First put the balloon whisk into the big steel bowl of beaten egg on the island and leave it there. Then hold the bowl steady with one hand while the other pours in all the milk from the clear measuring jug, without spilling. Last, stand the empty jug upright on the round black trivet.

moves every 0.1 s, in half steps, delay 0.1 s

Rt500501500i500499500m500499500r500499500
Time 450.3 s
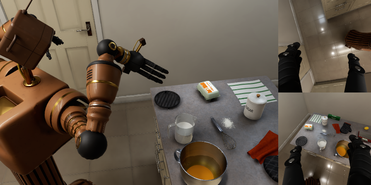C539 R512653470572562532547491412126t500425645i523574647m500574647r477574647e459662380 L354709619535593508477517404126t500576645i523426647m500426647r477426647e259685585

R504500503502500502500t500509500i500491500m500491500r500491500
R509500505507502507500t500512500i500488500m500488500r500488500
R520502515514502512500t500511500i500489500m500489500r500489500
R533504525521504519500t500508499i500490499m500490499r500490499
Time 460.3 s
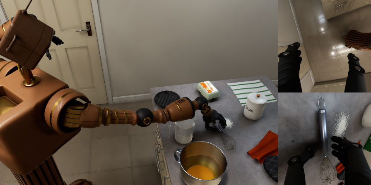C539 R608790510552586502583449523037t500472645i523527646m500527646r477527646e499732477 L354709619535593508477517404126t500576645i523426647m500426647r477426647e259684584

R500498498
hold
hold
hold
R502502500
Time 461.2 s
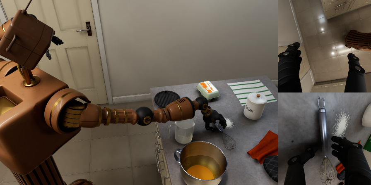C539 R609790510551586502583450523037t500472644i523527646m500527646r477527646e500731477 L354709618535593508477517404126t500576645i523426647m500426647r477426647e259684584

hold
hold
hold
hold
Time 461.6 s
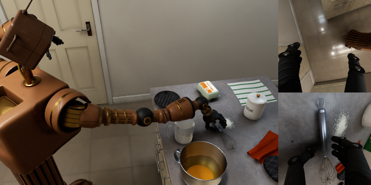C539 R609790510552586502583449523037t500472645i523527646m500527646r477527646e500731477 L354709618535593508477517404126t500576645i523426647m500426647r477426647e259684584

R500504500t500501500i500498500m500498500r500498500
R500506500500502500500t500504500i500495500m500495500r500495500
R500508500
R502508500t500504500i500496500m500496500r500496500
R504506501502500500500t500504500i500496500m500496500r500496500
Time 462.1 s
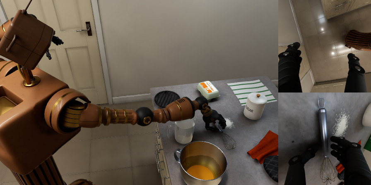C539 R609790510551586501583450522029t500476644i523523646m500523646r477523646e500730478 L354709618535593508477517404126t500576645i523426647m500426647r477426647e259684584

R504506501t500503501i500496500m500496500r500496500
Rt500503501i500496500m500496500r500496500
Rt500503501i500496500m500496500r500496500
Rt500503501i500496500m500496500r500496500
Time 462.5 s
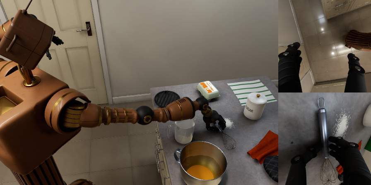C539 R609791510551586502584450522020t500481644i523519646m500519646r477519646e500729478 L354709618535593508477517404126t500576645i523426647m500426647r477426647e259684584

Rt500504500i500496500m500495500r500495500
Rt500504500i500495500m500495500r500495500
Rt500502500i500499500m500499500r500499500
Rt500508497i500496498m500497498r500497498
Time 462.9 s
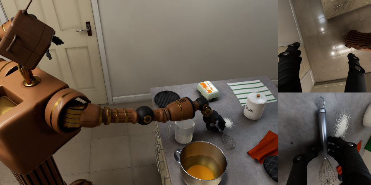C539 R609791510551586502583449522014t500484645i523516647m500516647r477516647e500729478 L354709619535593508477517404126t500576645i523426647m500426647r477426647e259684584

Rt500513494i500493497m500494497r500494497
Rt500515493i500492497m500492497r500492497
Ri500492497m500491497r500492497
Ri500491497r500491497
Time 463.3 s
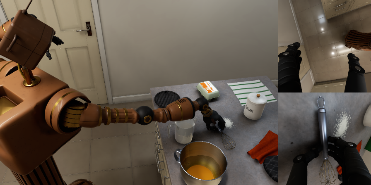C539 R609791510551586502583450522012t500486644i523516646m500516646r477516646e500729478 L354709619535593508477517404126t500576645i523426647m500426647r477426647e259684584

R498490500e500494500 L498490500e500492500
R498476500e500478500 L500476500e500476500
R500460498e500462500 L500462500e500458498
R500448498e500460498 L500452498e496424485
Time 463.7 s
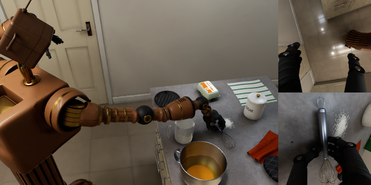C539 R609788510551586502584450522012t500485644i523515646m500515646r477515646e500725478 L354705619535593508477517404126t500576645i523426647m500426647r477426647e259679584

R498444500e499464496 L500446498e495406477
R498452498e498462498 L498450498e497432490
R500456498e500458500 L500456498e500458500
R500458502e500456502 L502460502e500464502
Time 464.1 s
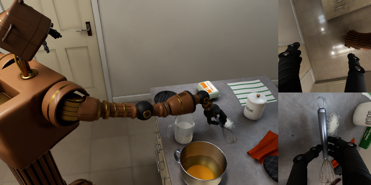C539 R609777510551586502584450522012t500485644i523515646m500515646r477515646e500716477 L354694618535593508477517404126t500576645i523426647m500426647r477426647e258662581

R500456502e500458502 L500458502e500458500
R500460500e500458502 L498462500e501474506
R500472498e501456504 L498474498e506520525
Re499476504 L500490498e505528521
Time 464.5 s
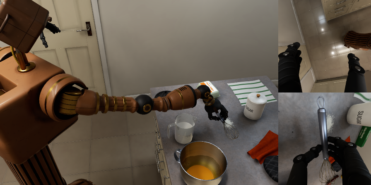C539 R609768510551586502583449522012t500485644i523515646m500515646r477515646e500706478 L354685618535593508477517404126t500576645i523426647m500426647r477426647e259659584

hold
hold
hold
hold
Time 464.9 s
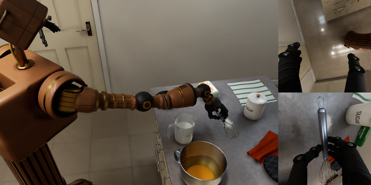C539 R609768510551586502583450522012t500485644i523515646m500515646r477515646e500706478 L354685619535593508477517404126t500576645i523426647m500426647r477426647e259660584

R498490498 L502500500498500498500t500495500i500505500m500505500r500505500
R498484500 L508506503497500495500t500488500i500512500m500512500r500512500e506534513
R498476500500502500500 L515514508493498491500t500488500i500512500m500512500r500512500e513556524
R499466496500504498500 L526520514490498486500t500490500i500511500m500511500r500511500e517562525
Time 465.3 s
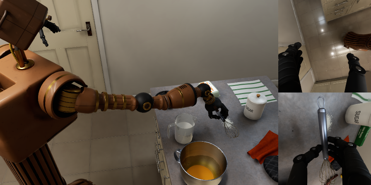C539 R609766510551586502583449522012t500485644i523515646m500515646r477515646e500707477 L356686619538592506477516404116t500568645i523434647m500434647r477434647e261667587

R496456487502508498500 L534528515486496484500t500493500i500504500m500504500r500504500e513554520
R495448481503512496500 L543534512483494479500t500494500i500504500m500504500r500504500e525564522
R494444475505516495500 L549540511479494477500t500499500i500501500m500501500r500501500e536590528
R490442470505520493500 L557544512475494476500t500504500e549610527
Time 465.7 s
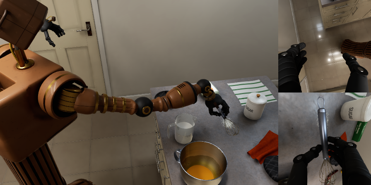C539 R608755506554584500584447514012t500485644i523515646m500515646r477515646e499712471 L365693622550586497482507402101t500560646i523442647m500442647r477442647e266683593

R489442464505526491500 L563548509473494478500t500499499i500503500m500503500r500503500e558616520
R488444456508530489500 L566550506473494478500t500497500i500500499m500500499r500500499e563610513
R489448450510532489500 L569548498473494478500t500487501i500506501m500506501r500506501
R490450446510534489500 L572546490473494480500t500499500i500501500m500501500r500501500
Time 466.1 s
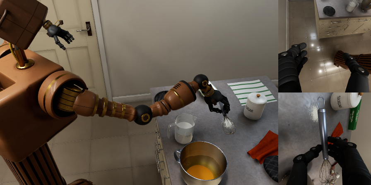C539 R606743498559580493580440494012t500485644i523515646m500515646r477515646e498717461 L379704624565574482486488402098t500559645i523443647m500443647r477443647e281708596

R488452446508534489500 L574546489470494482500t500496500i500504500m500504500r500504500
R487456450508532489500 L574544491470492484500t500503499i500499500m500499500r500499500
R489458452508532489500 L571540496471490488500
R489460452508534489500 L570534504471486490500t500502499i500498500m500498500r500498500
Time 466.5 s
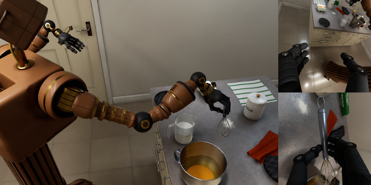C539 R603732486563576482570435471012t500485644i523515646m500515646r477515646e498717453 L396714621575559470489467406093t500556646i523446647m500446647r477446647e299728593

R487462452508534489500 L571526514473484492500
R489462450508532489500 L572522523474480496500
R489468450508532489500 L572518531474478500500
R489470450508534489500 L573514537473478502500
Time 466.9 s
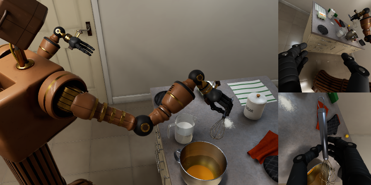C539 R601724475564571471554432450012t500485644i523515646m500515646r477515646e499716447 L412720625582548469499448415095t500557645i523444647m500444647r477444647e318738590

R489472452508534489500 L576514535473478506500
R487474452508532489500 L581514528473478508500
R487476452508532489500 L588512517471480508500
R489478450508532489500 L592512507470482510500
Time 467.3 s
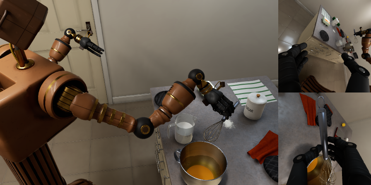C539 R598718464561568459533432435012t500485644i523515646m500515646r477515646e499714441 L430723633584546472514431429095t500557645i523444647m500444647r477444647e340738588

R489482450508534489500 L596510496472484512500
R489482452508534489500 L599508486474486512500
R489486452508532489500 L598506476474488514500
R487488450508532489500 L596504465476492515500
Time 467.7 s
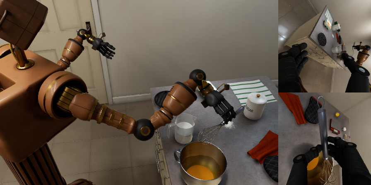C539 R596714453555566449509434425012t500485644i523515646m500515646r477515646e500711437 L452726631583547470527419449095t500557645i523444647m500444647r477444647e361734585

R487490450508532489500t500513495 L593500455478494515500
R489492450508534489500 L590498448479496517500
R489496450510534489500 L583496443483496518500
R487496452510532487500 L571496444486498516500
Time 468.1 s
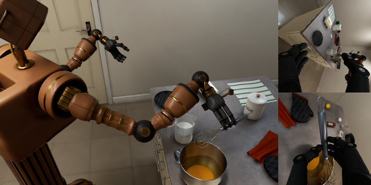C539 R593713442547565440483440422012t500485644i523515646m500515646r477515646e500708433 L474726621578551465539415465095t500557645i523444647m500444647r477444647e378726579

R485498449508532487500 L556492448488498512500
R487500450508534489500 L545492458492500511500
R489504450508534489500 L533496470495500507500
R491506452508532489500 L521498483497500506500
